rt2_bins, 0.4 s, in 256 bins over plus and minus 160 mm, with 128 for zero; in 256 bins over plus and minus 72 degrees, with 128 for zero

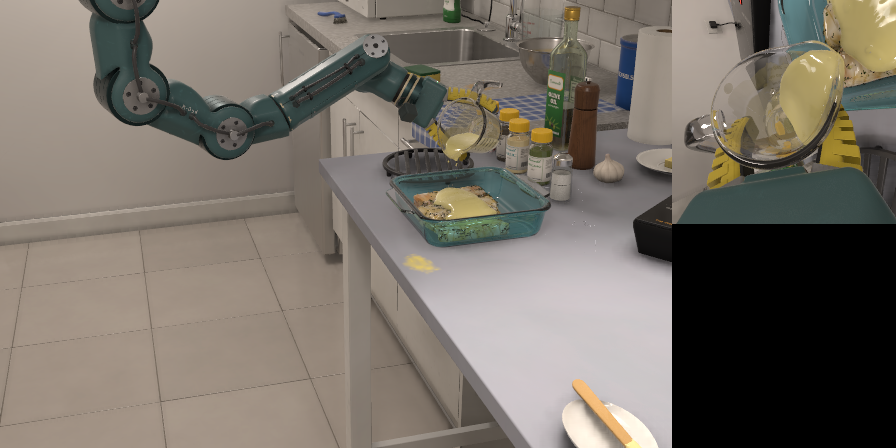R 598 59 125, 79 -40 -47, -49 6 -87, 77. Base. Camera -26 -1342 592, 23 89 -39, 97 -25 -2

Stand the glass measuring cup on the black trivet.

0 130 129 125 121 139 128 70 128 128 128
